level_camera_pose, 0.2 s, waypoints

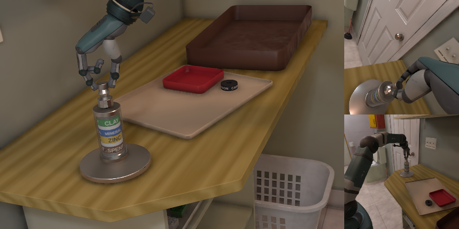R -179 371 985, 0 100 0, -99 0 -12, 10, tips 16 29 124, 16 63 125, 6 44 77. Base. Camera 565, -4 42 91, 100 10 0
R455593496500600500401500488010t500500500i500500500m500500500 B500500500

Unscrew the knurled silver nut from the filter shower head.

R455593496500600500401500488000t499515497i502485496m501500499
